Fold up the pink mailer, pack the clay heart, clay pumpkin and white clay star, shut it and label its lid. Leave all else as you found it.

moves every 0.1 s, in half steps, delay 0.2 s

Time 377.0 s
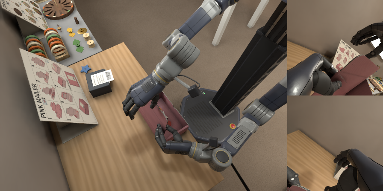C561 R493635310484598491416482449068t515505624i521588625m504588625r488588622l473589609e528637391 L508662305449517584586513549001t515469624i521453625m504453624r487453621l472451609e614673325

R502504501
hold
hold
Lt496470487i499512494
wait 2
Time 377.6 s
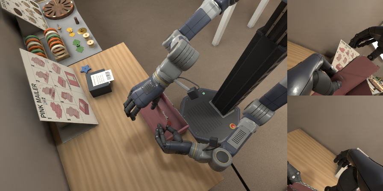C561 R493638311485598491416482448068t515506624i521588625m504588625r488588622l473589609e528638392 L509662305449517585586513549001t514469624i520453625m504453624r487453621l472451609e614673325

Li496509496m502516489
R502500501
hold
Li498512495
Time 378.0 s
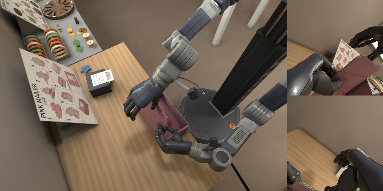C561 R493638311485598491416482448068t515506624i521588625m504588625r488588622l473589609e528638392 L508662305449517585586512549001t515470624i524453625m504454624r487453621l472451609e614673325

hold
R509502505
R524502515 L506504499i494509496
R535504521
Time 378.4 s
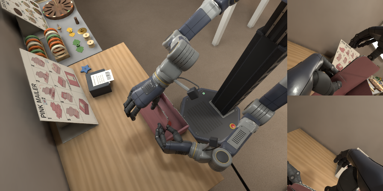C561 R493638311485598491416482448068t515506624i521588625m504588625r488588622l473589609e528639392 L508662305449517585586512549001t515470624i526454624m504454624r487454620l472451609e614673325

R535508521
R533514519500500500500
R530522517499500502500t500496500
R529530516497500503500t500493500 L499506494
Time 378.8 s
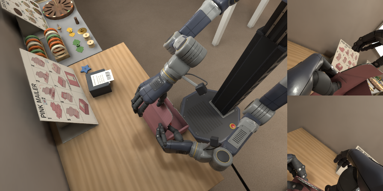C561 R500639315484598491416482449064t515509625i521588625m504588625r488588622l473589609e529642394 L509662305450517585586513549001t513471624i520454624m504455624r487454620l472451609e614674325

R526536516499500504500t500491500 L501506496499498502500
R524542515499500504500t500490500 L503506497496498505500
R523546513498500506500t500489499 L506506499494498508500
R523548513496500507500t500489499 L512506502491498514500
